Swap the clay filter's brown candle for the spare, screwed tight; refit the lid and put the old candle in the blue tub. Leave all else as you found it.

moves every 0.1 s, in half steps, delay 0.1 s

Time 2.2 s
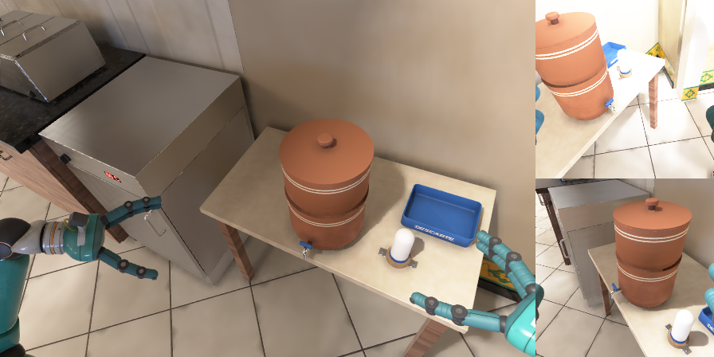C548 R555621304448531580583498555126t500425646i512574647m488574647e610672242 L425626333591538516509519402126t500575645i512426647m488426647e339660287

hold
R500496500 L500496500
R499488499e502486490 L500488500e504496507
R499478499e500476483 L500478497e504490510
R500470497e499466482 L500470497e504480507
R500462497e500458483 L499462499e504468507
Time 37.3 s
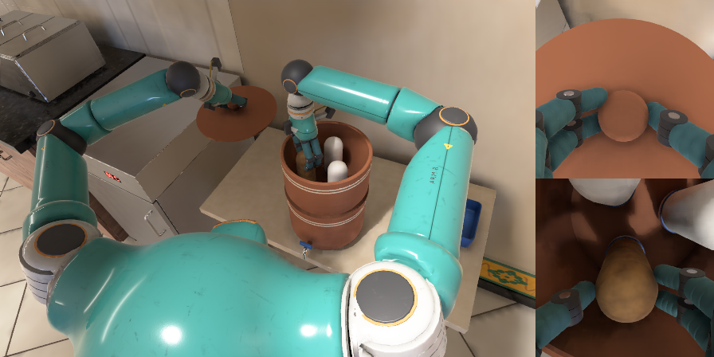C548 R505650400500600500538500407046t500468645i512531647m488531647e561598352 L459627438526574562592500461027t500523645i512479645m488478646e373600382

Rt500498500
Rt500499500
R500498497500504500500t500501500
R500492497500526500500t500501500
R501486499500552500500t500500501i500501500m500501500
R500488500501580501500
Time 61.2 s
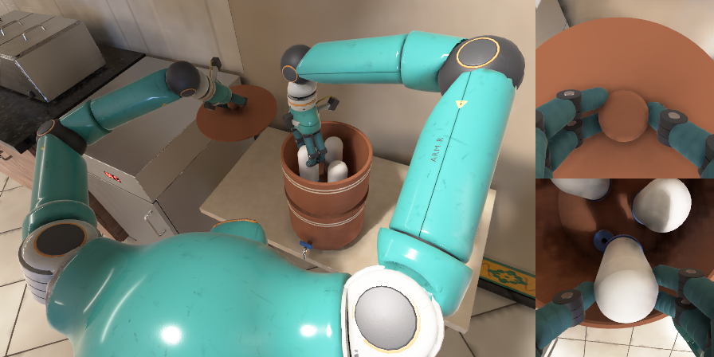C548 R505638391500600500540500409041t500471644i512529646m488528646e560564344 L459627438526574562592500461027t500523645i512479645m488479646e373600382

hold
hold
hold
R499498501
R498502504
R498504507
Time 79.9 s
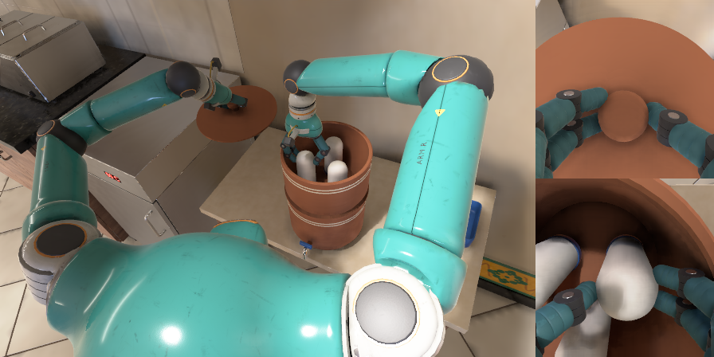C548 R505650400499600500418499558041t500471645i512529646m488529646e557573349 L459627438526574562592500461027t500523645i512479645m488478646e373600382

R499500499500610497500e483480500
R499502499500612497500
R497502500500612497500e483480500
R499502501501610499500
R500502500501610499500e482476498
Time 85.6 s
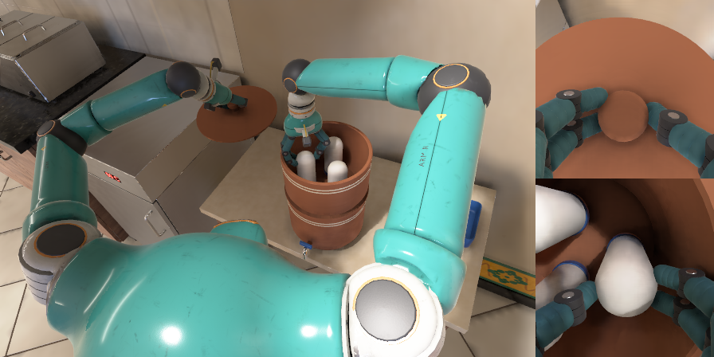C548 R505649401499600500400499501040t500471645i512530646m488527646e558577350 L459628438526574562592500461027t500523645i512479645m488478646e373600382

R504502499501608499500e494482497
R504504499501608499500
R503502497500606497500e490480498
R503502497500606497500
R503502497500606497500
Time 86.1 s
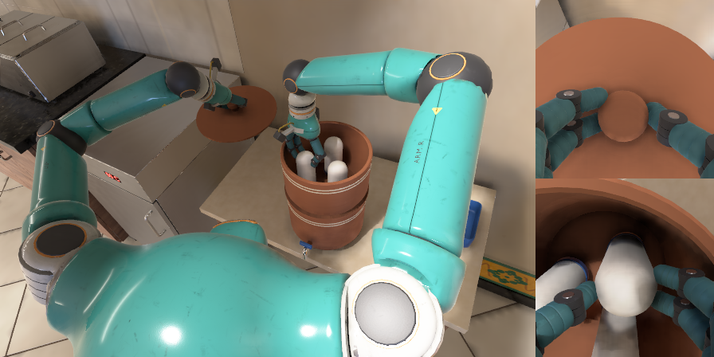C548 R505649400500600500447500585040t500471645i512530646m488527646e556572349 L459627438526574562592500461027t500523645i512479645m488478646e373600382

R504502496501606499500e490480496
R504504496501602499500
R502504496501592499500
R503504497500582500500e489484500
R503504497499570499500
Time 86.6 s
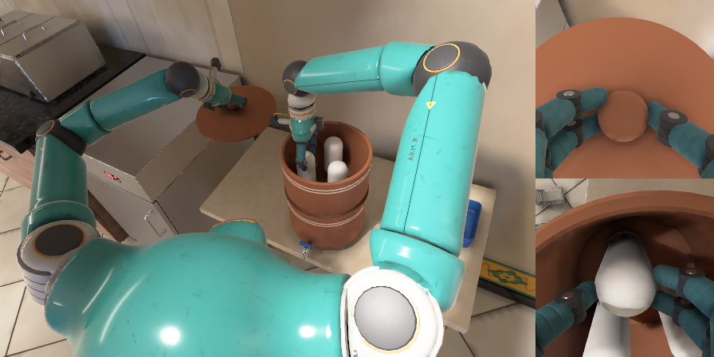C548 R505649399499600500536500593040t500471645i512530646m488527646e554567348 L459628438526574562592500461027t500523645i512479645m488478646e373600382

R503504497500558497500
R503504497501548499500
R504504496500540500500
R504504496499534499500
R503504497500530497500
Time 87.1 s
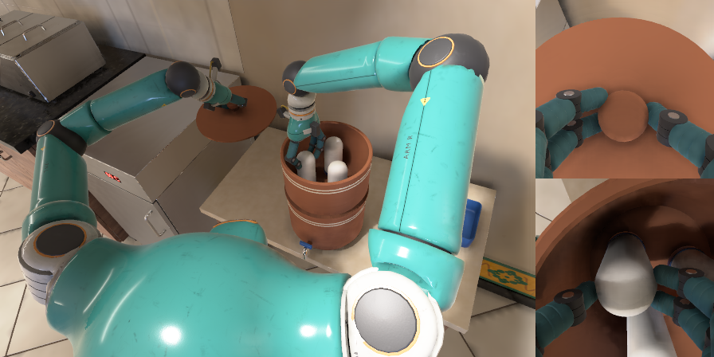C548 R504649399499600500574501567040t500471645i512530646m488527646e552564348 L459627438526574562592500461027t500523645i512479645m488478646e373600382

R503504497500524497500
R504504496500520500500e493492498
R504504496500518500500
R504504496499516499500
R504504496499514499500
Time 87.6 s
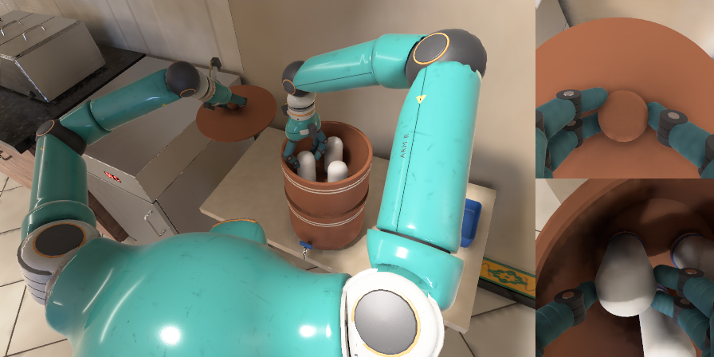C548 R504649399499600500585501552040t500471645i512530646m488527646e551562348 L459627438526574562592500461027t500523645i512479645m488478646e373600382

R504504496500510497500
R504504496500508497500
hold
R504504496500506500500
R504504496500506500500
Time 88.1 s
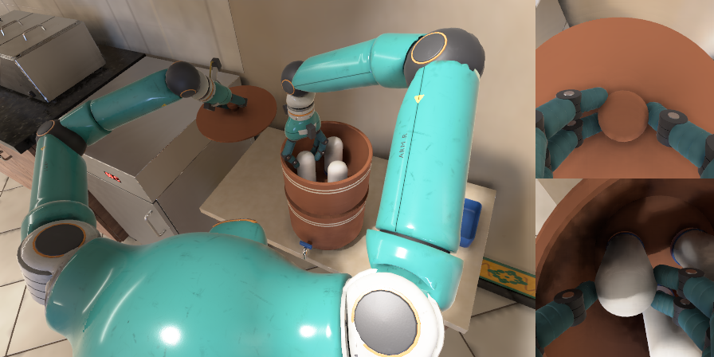C548 R504649399500600500588500547040t500471645i512530646m488527646e550562348 L459627438526574562592500461027t500523645i512479645m488478646e373600382

R504504496499506499500
R504504496499506499500
R504504496499506499500
R504504496499508499500
hold
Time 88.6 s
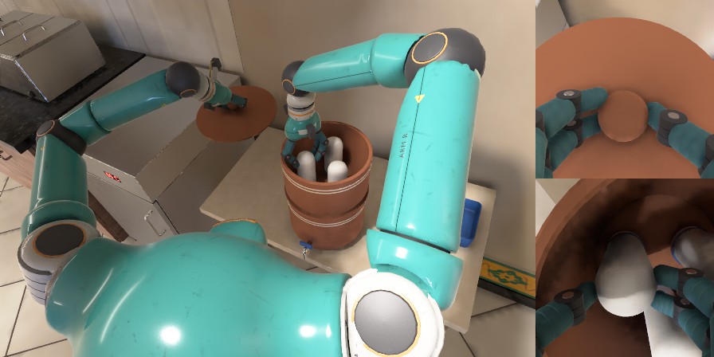C548 R504649399499600500589501545040t500471645i512529646m488527646e550562348 L459627438526574562592500461027t500523645i512479645m488478646e373600382

R501500499500498500500
hold
hold
hold
hold
R501500499500504500500t500524492i500480495m500481495
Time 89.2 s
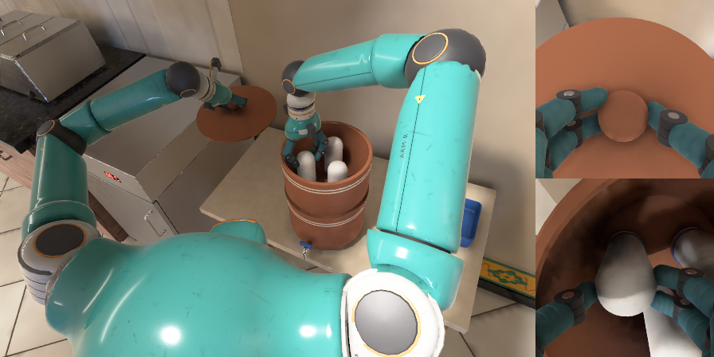C548 R504649399499600500589501546040t500471645i512529646m488527646e550562348 L459627438526574562592500461027t500523645i512479645m488478646e373600382

Rt500507498i500494499m500494499
Rt500499500i500501500m500501500
Rt500498500i500502500m500502500
Rt500498500i500503500m500503500
Rt500498500i500503500m500503500
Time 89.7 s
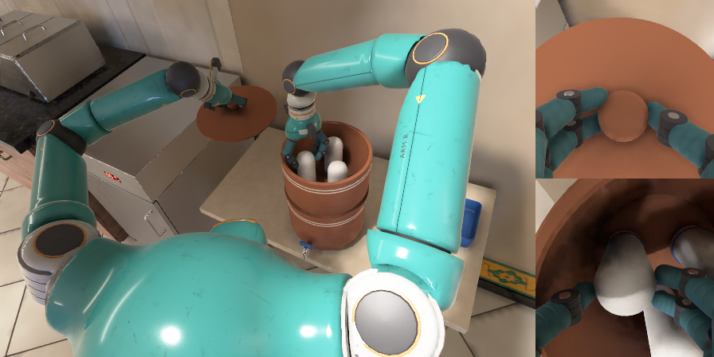C548 R504649399499600500589501545046t500468645i512532647m488530647e550562348 L459627438526574562592500461027t500523645i512479645m488478646e373600382

Ri500502500
Ri500501500
R499496499
R499480499
R499462499m500501500
R500444497
R506434497t500495501i500504500m500506500
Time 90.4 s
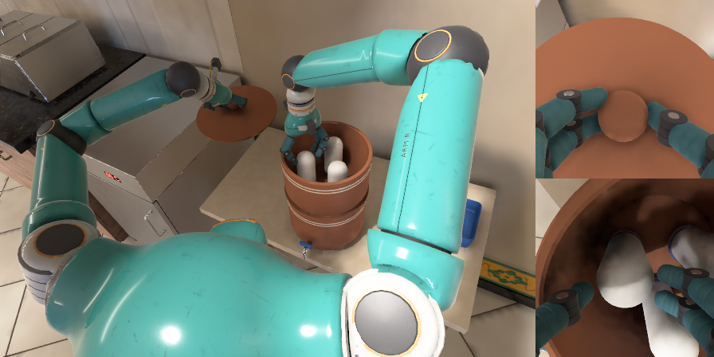C548 R504645399499600500589501545049t500467645i512534647m488532647e551560347 L459627438526574562592500461027t500523645i512479645m488478646e373600382

R524432499506504500500t500489501i500509500m500511500e513464471
R545440501511510500500i500509500 L503494494
R571464499517518500500t500494500 L517494489500504500500
R591490497520522501500 L533494482500508500500
R599500494523522501500 L549494476500510500500
